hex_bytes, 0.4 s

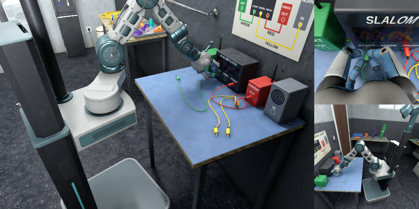R 283 557 1070, 66 71 27, -19 50 -84, 23, tips 0 -16 157, 16 0 157, 0 26 157, -27 0 158. Base. Camera 614, -2 58 81, 100 4 0

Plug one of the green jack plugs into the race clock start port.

76788D76E6D86C780DDA4800800800800800800800800800800800800800800800
